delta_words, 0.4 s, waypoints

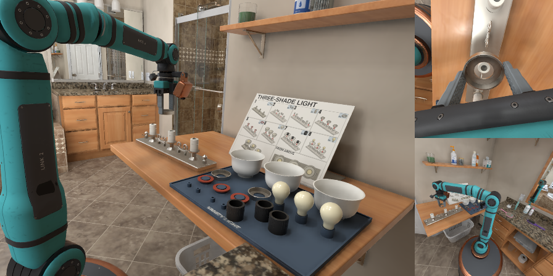R -165 171 1050, 1 100 -1, 42 0 91, 66. Base. Camera 1156, 1 26 97, 100 -5 0

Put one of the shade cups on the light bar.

R left 66 down 20 away 79 ccw 18 close 10
